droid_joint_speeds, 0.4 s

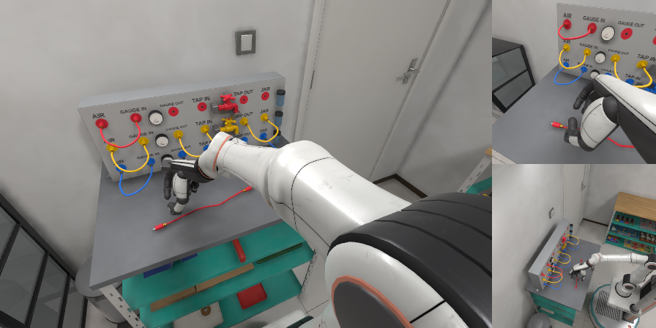R joints 0 -12 130 38 38 -37, 528 147 72, -4 47 -88, 100 5 -2, 11, tips 24 43 154, 25 90 156, 9 62 105, -14 57 93, -31 55 84. Torso joints 357. Base. Head -23 38. Camera 20 122 586, 72 -31 -62, -40 -92 0

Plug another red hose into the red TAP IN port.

[0.05, 0.06, 0.18, 0.46, 0.02, -0.66, 0.92, 0.000, 0.000, 0.000, 0.000, 0.000, 0.000, 0.000, 0.000, 0.000, 0.000, 0.000, 0.000, 0.000, 0.000, 0.000, 0.000, 0.000, 0.000, 0.000, 0.00, 0.00]
